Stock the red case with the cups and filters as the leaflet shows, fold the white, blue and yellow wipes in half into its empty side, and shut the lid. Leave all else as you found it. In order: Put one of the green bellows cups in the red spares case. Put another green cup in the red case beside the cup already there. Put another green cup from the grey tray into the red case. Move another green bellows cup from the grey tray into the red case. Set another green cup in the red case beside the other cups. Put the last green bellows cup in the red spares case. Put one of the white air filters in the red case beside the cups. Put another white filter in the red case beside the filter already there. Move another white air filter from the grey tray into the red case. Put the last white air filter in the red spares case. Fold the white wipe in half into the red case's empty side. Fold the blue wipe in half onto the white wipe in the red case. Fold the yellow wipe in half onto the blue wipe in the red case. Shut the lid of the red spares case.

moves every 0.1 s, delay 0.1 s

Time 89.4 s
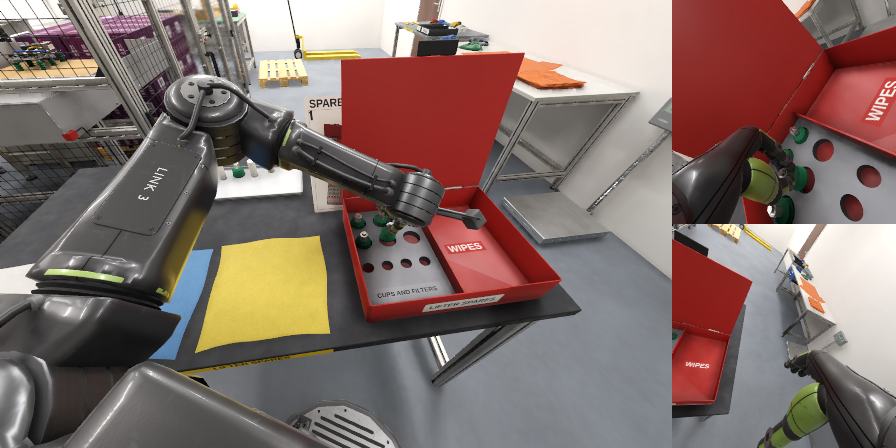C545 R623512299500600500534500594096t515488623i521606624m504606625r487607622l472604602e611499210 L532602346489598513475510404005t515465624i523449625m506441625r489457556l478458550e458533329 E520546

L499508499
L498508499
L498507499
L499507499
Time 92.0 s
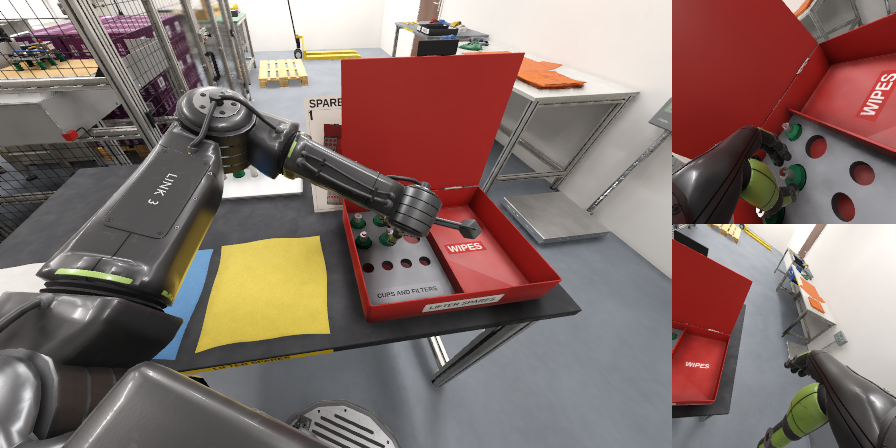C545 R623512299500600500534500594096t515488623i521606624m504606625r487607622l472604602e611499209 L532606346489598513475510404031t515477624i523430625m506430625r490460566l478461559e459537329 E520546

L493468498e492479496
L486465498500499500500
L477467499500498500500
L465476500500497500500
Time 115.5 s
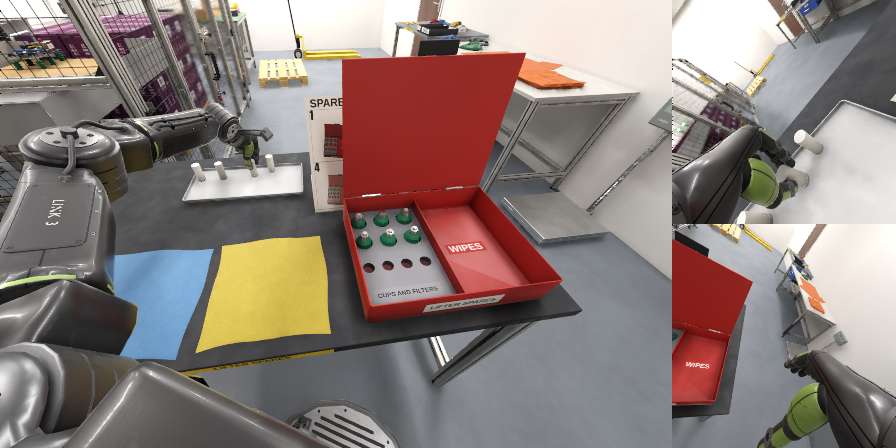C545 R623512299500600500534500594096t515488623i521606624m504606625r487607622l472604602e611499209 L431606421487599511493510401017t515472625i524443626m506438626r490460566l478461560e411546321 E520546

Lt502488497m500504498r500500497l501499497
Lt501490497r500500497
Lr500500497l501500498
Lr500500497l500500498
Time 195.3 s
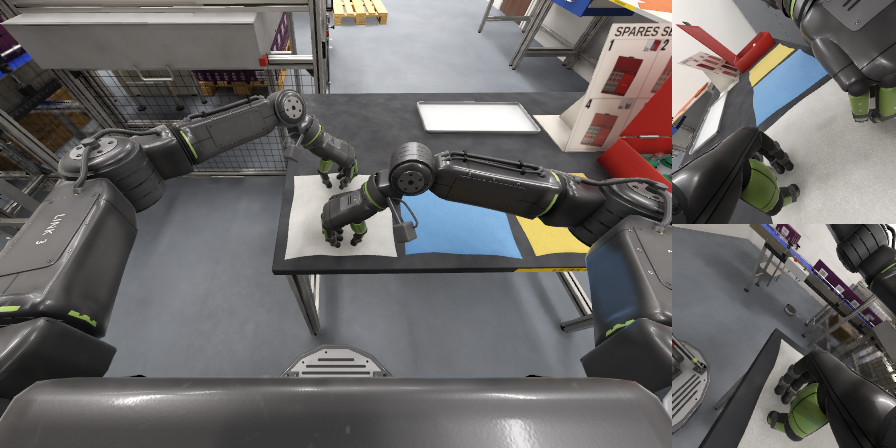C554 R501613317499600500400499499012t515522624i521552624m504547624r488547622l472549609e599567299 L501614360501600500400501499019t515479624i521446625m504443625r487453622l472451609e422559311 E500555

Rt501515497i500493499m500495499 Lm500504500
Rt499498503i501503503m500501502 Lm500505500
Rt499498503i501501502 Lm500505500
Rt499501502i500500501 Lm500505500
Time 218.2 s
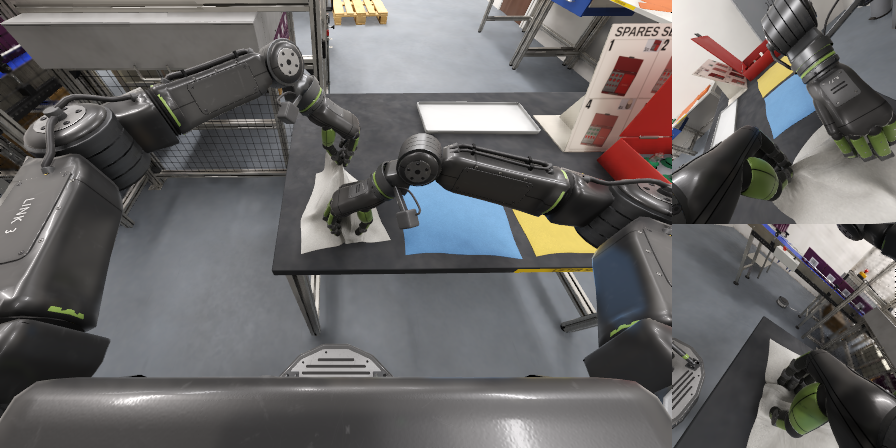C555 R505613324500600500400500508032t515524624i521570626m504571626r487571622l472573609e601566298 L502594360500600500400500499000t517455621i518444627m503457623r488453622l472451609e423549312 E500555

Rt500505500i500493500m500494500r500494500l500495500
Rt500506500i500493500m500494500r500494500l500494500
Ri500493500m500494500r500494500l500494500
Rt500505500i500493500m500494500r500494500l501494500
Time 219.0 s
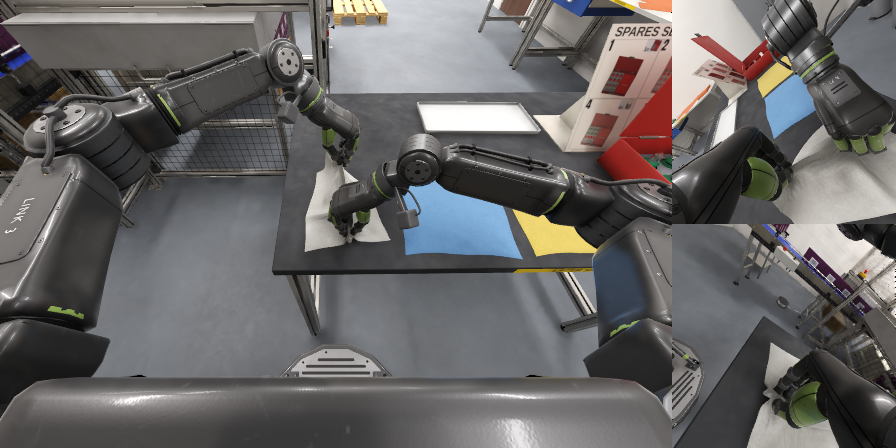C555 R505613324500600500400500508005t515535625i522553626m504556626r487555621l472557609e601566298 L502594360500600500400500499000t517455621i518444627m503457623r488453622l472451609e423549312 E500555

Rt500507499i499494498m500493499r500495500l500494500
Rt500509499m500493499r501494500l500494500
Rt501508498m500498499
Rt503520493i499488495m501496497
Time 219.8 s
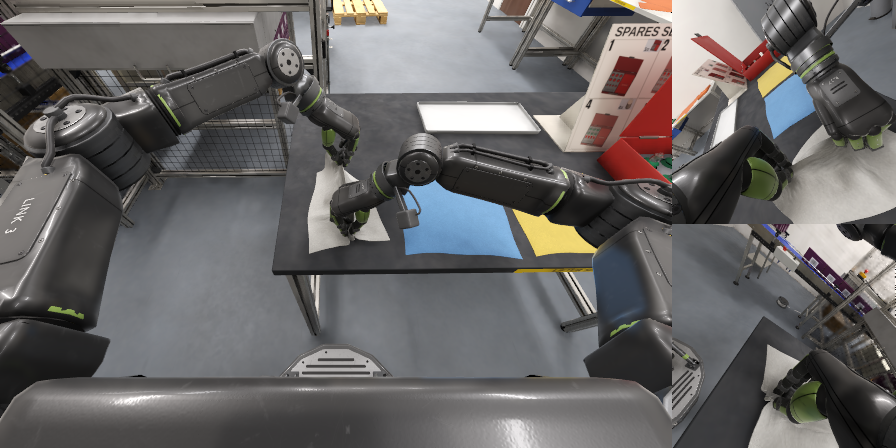C555 R505613324500600500400500508000t514537625i521551626m505551625r488547622l472549610e601566298 L502594360500600500400500499000t517455621i518444627m503457623r488453622l472451609e423549312 E500555

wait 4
R500499499
R500498499
R500496499
R499495499
R499494499
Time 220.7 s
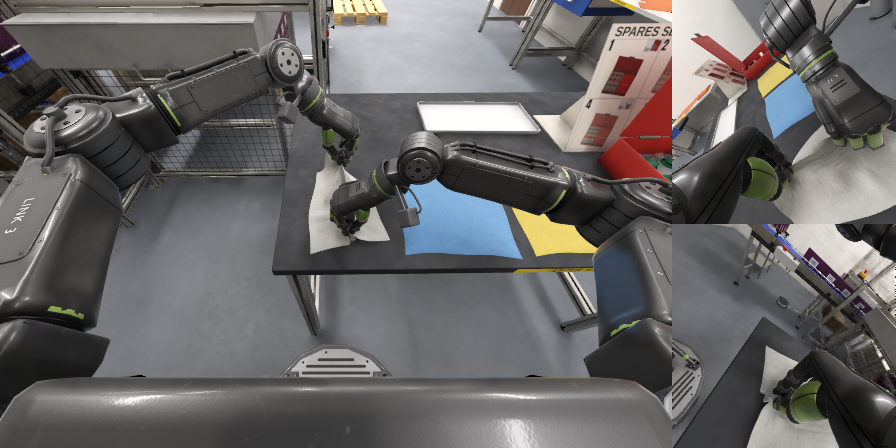C555 R506612324500600500400500508000t515537625i522551626m505551626r488547622l472549610e601566298 L502594360500600500400500499000t517455621i518444627m503457623r488453622l472451609e423549312 E500555

R499493499
R499491499
R498490499
R498489498
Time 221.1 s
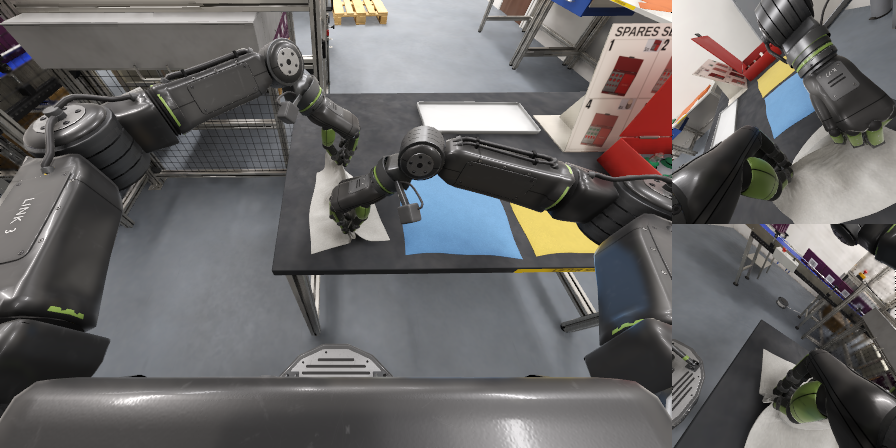C555 R505610324500600500400500508000t515538625i522551626m505551626r488547622l472549610e600565298 L502594360500600500400500499000t517455621i518444627m503457623r488453622l472451609e423549312 E500555

R498489498
R498488498
R498487498500499500500
R498486498
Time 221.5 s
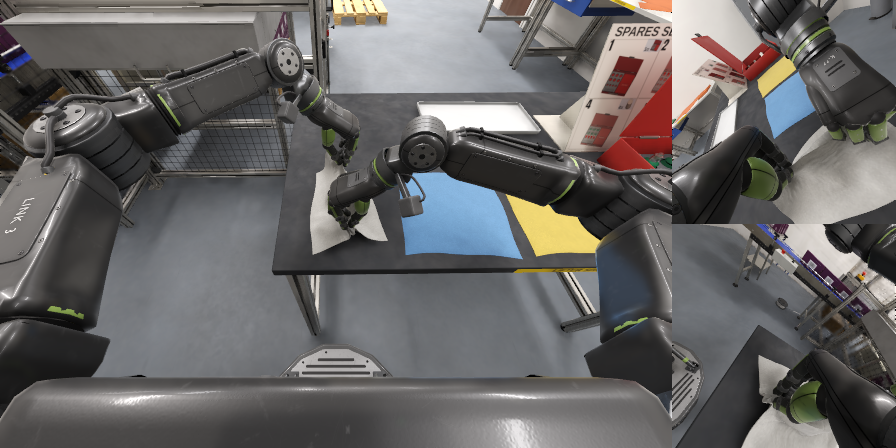C555 R505605323500600500400500508000t515538625i522551626m505551626r488547622l472549610e600563299 L502594360500600500400500499000t517455621i518444627m503457623r488453622l472451609e423549312 E500555

R498486498500499500500
R498486498500498500500
R498487498500498500500
R498488497500498500500
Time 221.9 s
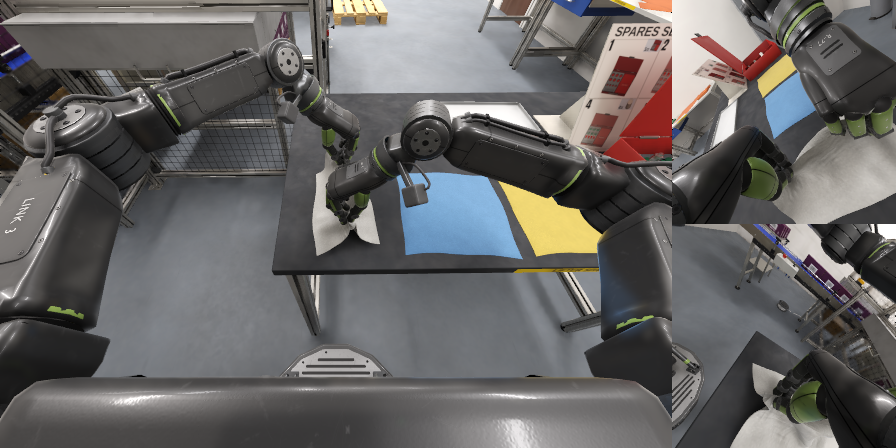C555 R504599323500600500400500506000t515538625i522551626m505551626r488547622l472549610e599561300 L502594360500600500400500499000t517455621i518444627m503457623r488453622l472451609e423549312 E500555

R498489497e499492502
R498491498500498500500
R498492498
R499495498
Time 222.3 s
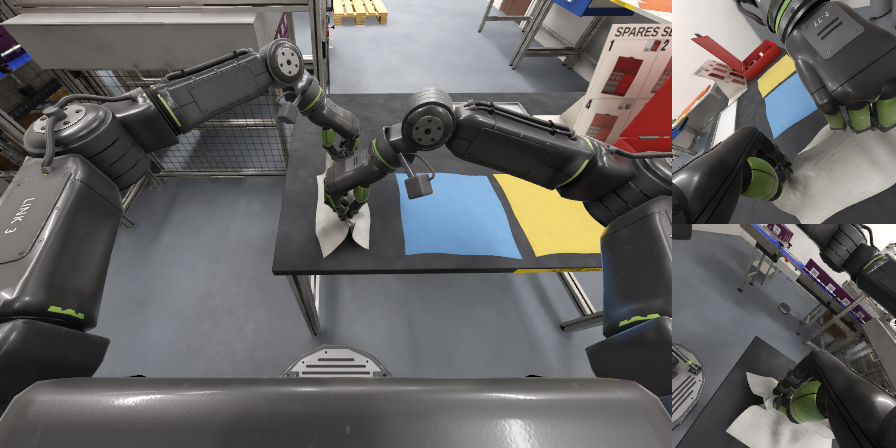C555 R503595322500600500400500503000t515538625i522551626m505551626r488547622l472549610e599558301 L502594360500600500400500499000t517455621i518444627m503457623r488453622l472451609e423549312 E500555

hold
hold
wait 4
R499492499 L500492499
R499485499500499500500 L500485499
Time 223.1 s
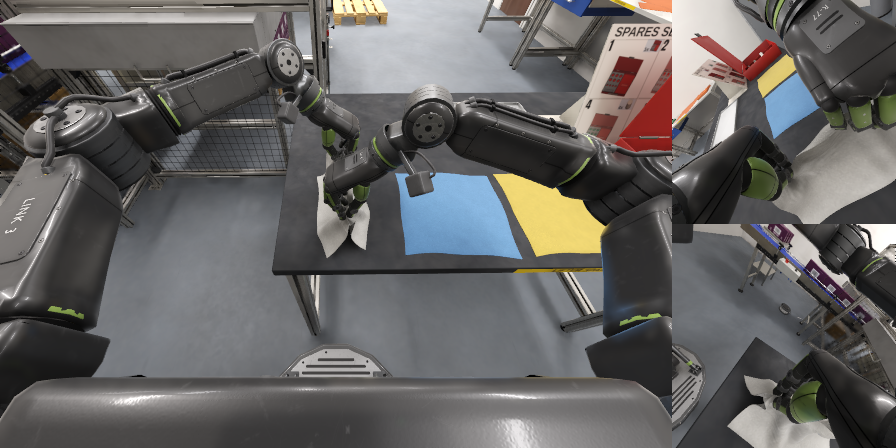C555 R503594322500600500400500503000t515538625i522551626m505551626r488547622l472549610e598557301 L502594360500600500400500499000t517455621i518444627m503457623r488453622l472451609e423549312 E500555

R499480499 L500479499
R499478498 L500478499
R499476498500499500500 L500477499
R499477499 L500477499
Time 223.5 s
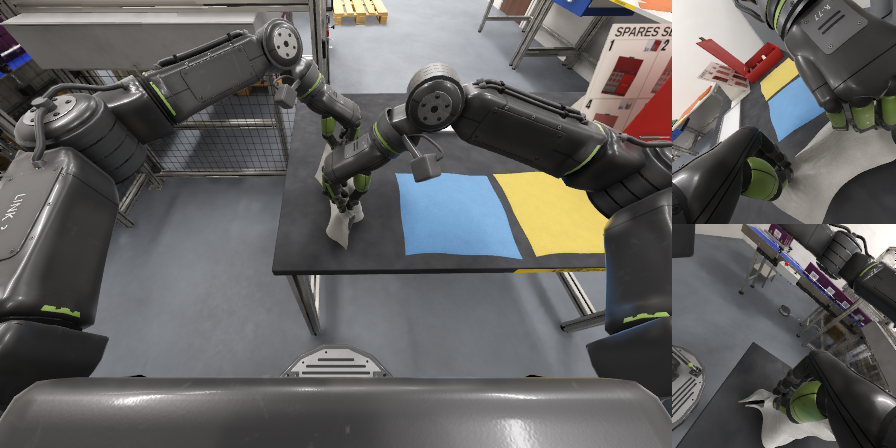C555 R503587322500600500400500502000t515538625i522551626m505551626r488547622l472549610e598554302 L502587360500600500400500499000t517455621i518444627m503457623r488453622l472451609e423545312 E500555

R499477499 L500477499500501500500
R499477498500499500500 L500477499e504486499
R499477498 L500477499
R499477499 L500477499
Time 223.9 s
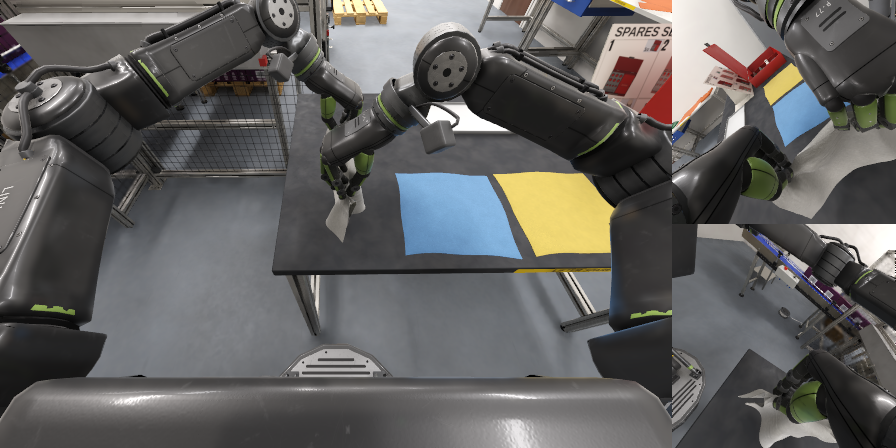C555 R503577322500600500400500501000t515538625i522551626m505551626r488547622l472549610e596549303 L502577360500600500400500499000t517455621i518444627m503457623r488453622l472451609e424540312 E500555

R499477498500499500500 L500477499
R499478498 L500478499
R499481499e497488501 L500480499
R499484499 L500484499
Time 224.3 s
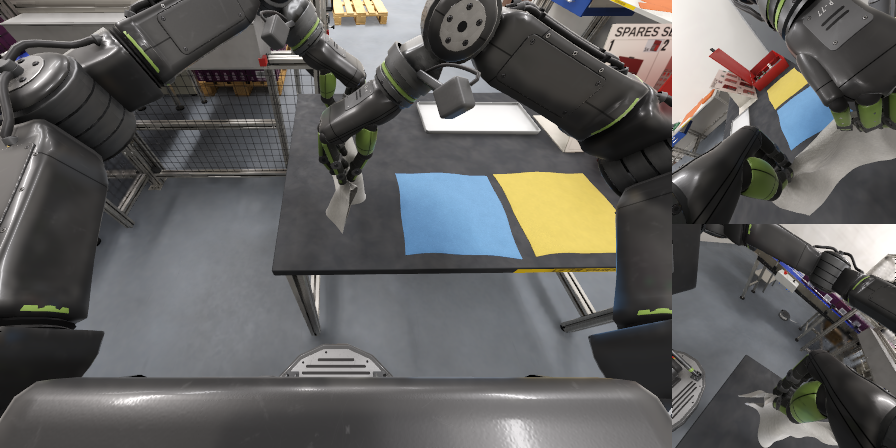C555 R502568321500600500400500500000t515538625i522551626m505551626r488547622l472549610e594545304 L502568360500600500400500499000t517455621i518444627m503457623r488453622l472451609e426535311 E500555

L500491499
R500497499
R500499499
hold
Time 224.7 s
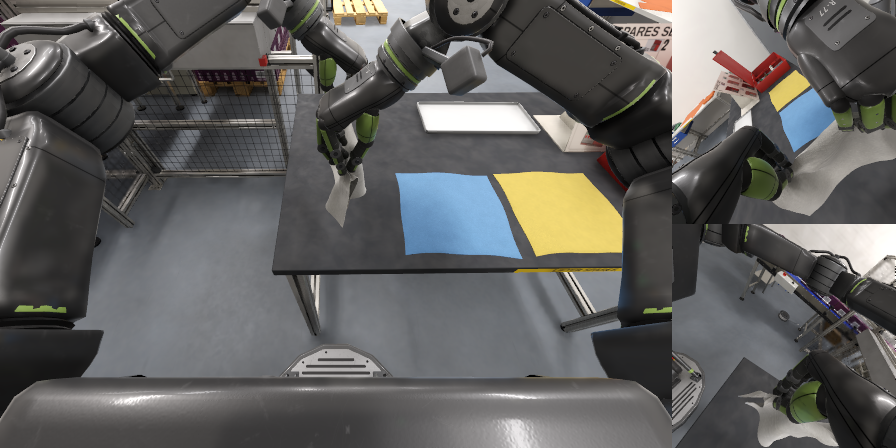C555 R502564322500600500400500500000t515538625i522551626m505551626r488547622l472549610e594542304 L502564360500600500400500499000t517455621i518444627m503457623r488453622l472451609e428533311 E500555

hold
hold
hold
hold
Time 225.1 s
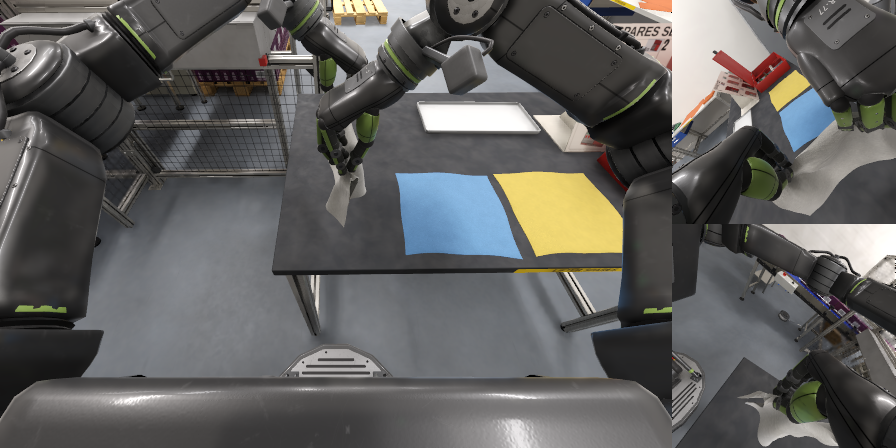C555 R502564322500600500400500500000t515538625i522551626m505551626r488547622l472549610e594542304 L502564360500600500400500499000t517455621i518444627m503457623r488453622l472451609e428533311 E500555

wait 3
B500498500
B500495500
B500491500
B500487500
B500484500
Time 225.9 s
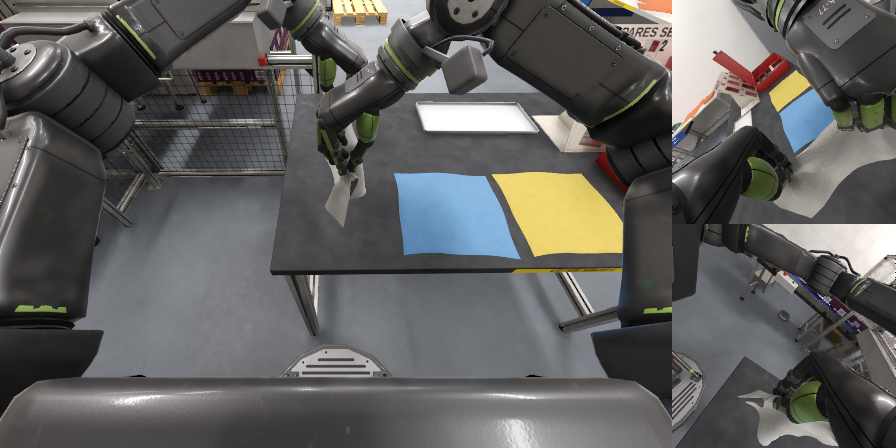C555 R503564322500600500400500500000t515538625i522551626m505551626r488547622l472549610e595542304 L502564360500600500400500499000t517455621i518444627m503457623r488453622l472451609e428533311 E500555

B500480500
B500476500
B500473500
B500470500
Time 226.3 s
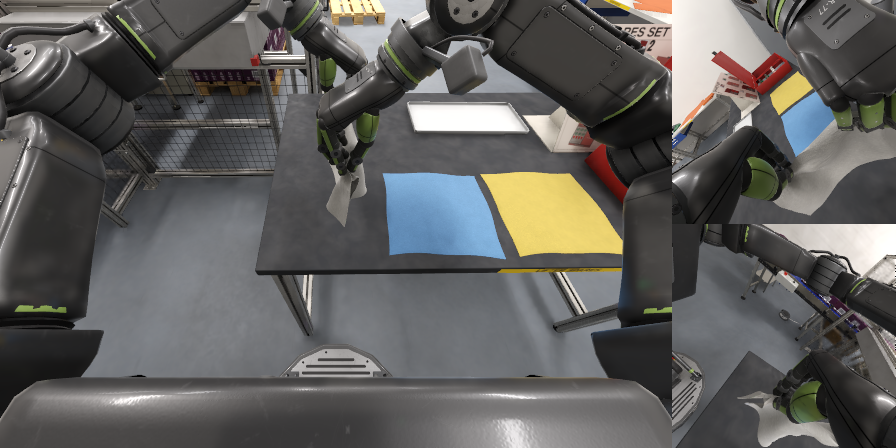C555 R502564322500600500400500500000t515538625i522551626m505551626r488547622l472549610e594542304 L502564360500600500400500499000t517455621i518444627m503457623r488453622l472451609e428533311 E500555

B500467500
B500463500
B500460500
B500457500
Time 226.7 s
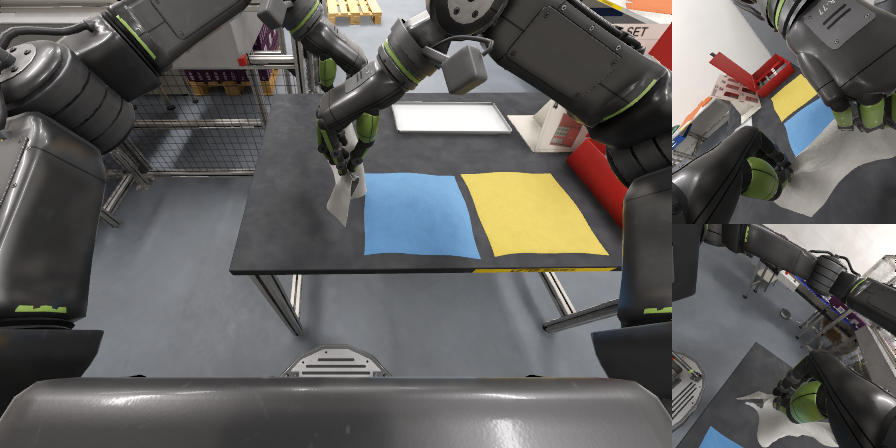C555 R502564322500600500400500500000t515538625i522551626m505551626r488547622l472549610e594542304 L502564360500600500400500499000t517455621i518444627m503457623r488453622l472451609e428533311 E500555

B500454500
B500451500
B500449500
B500447500
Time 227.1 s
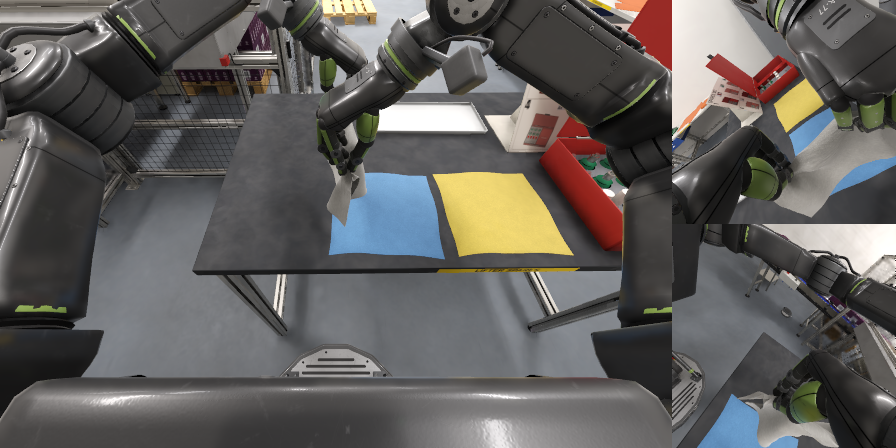C555 R502564322500600500400500500000t515538625i522551626m505551626r488547622l472549610e594542304 L502564360500600500400500499000t517455621i518444627m503457623r488453622l472451609e428533311 E500555

B501444501
B501442500
L500499499 B500440500
B500438500
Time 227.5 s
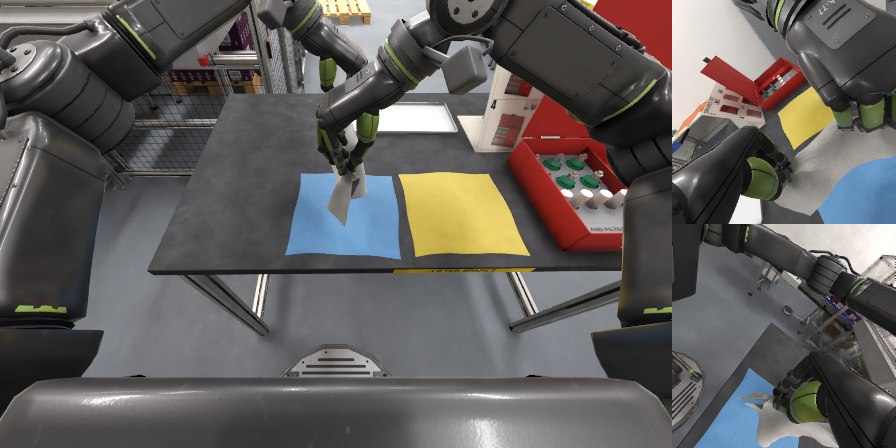C555 R502564322500600500400500500000t515538625i522551626m505551626r488547622l472549610e594542304 L502564360500600500400500499000t517455621i518444627m503457623r488453622l472451609e428533311 E500555

B500436500
B500435500
B500433500
B500432501
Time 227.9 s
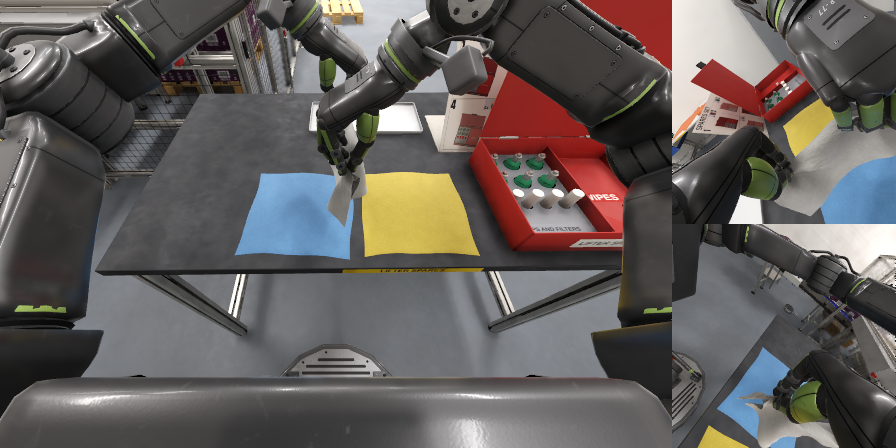C555 R502564321500600500400500500000t515538625i522551626m505551626r488547622l472549610e594542304 L502564360500600500400500499000t517455621i518444627m503457623r488453622l472451609e427533311 E500555

B500432500
B500431500
B500430500
B500430500
